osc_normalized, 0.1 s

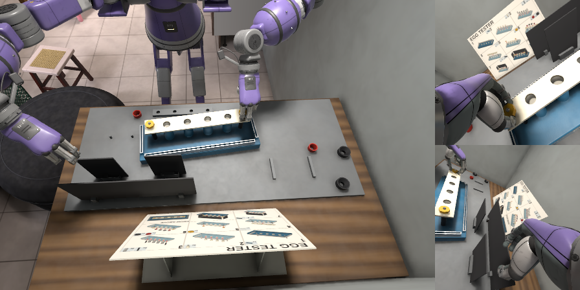R 649 -243 234, 0 0 -100, 53 85 0, 38, tips 15 20 124, 24 73 126, 6 74 125, -10 40 66. L 467 257 140, -1 1 -100, -100 -6 1, 22, tips 15 -29 124, 24 -66 126, 6 -66 125, -10 -41 59. Base. Camera 965 132 797, -49 4 -87, 6 100 1

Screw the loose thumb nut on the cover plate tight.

[0.000, 0.000, 0.000, 0.000, 0.000, 0.000, 0.20, 0.000, 0.000, 0.000, 0.000, 0.000, 0.000, 0.000, 0.000, 0.000, 0.000, 0.000, 0.000, 0.000, 0.000, 0.000, 0.001, 0.003, -0.249, 0.85, 0.000, 0.000, 0.000, 0.000, 0.000, 0.000, 0.000, 0.000, 0.000, 0.000, -0.002, -0.006, 0.000, 0.000, 0.000]
